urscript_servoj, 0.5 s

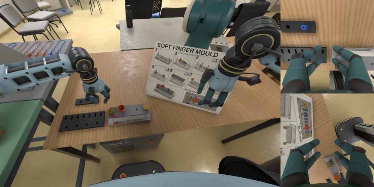R joints 79 82 -58 135 -76 106 76, 327 -285 206, 0 0 -100, -93 37 0, 36, tips 19 -26 131, 19 26 131, -19 26 131, -19 -26 131. L joints 95 43 -97 107 -88 85 -26, 452 143 101, 0 0 -100, 0 -100 0, 26, tips 19 21 131, 19 -21 131, -19 -21 131, -19 21 131. Torso joints 596. Base. Camera 127 -10 538, 60 -8 -79, -13 -99 0
servoj([1.3817, 1.4370, -1.0145, 2.3573, -1.3249, 1.8448, 1.3288]) # right
rq_move(173) # right
set_thumb([0.019, -0.026, 0.131]) # right
set_index([0.019, 0.026, 0.131]) # right
set_middle([-0.019, 0.026, 0.131]) # right
set_ring([-0.019, -0.026, 0.131]) # right
servoj([1.6520, 0.7477, -1.7004, 1.8608, -1.5331, 1.4815, -0.4612]) # left
rq_move(195) # left
set_thumb([0.019, 0.021, 0.131]) # left
set_index([0.019, -0.021, 0.131]) # left
set_middle([-0.019, -0.021, 0.131]) # left
set_ring([-0.019, 0.021, 0.131]) # left
set_torso([0.596])
set_base([0.000, 0.000, 0.0000])

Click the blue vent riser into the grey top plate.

servoj([1.3885, 1.4329, -1.0092, 2.3532, -1.3169, 1.8547, 1.3308]) # right
rq_move(174) # right
servoj([1.6261, 0.8403, -1.7725, 1.6919, -1.5582, 1.4080, -0.7209]) # left
set_torso([0.593])
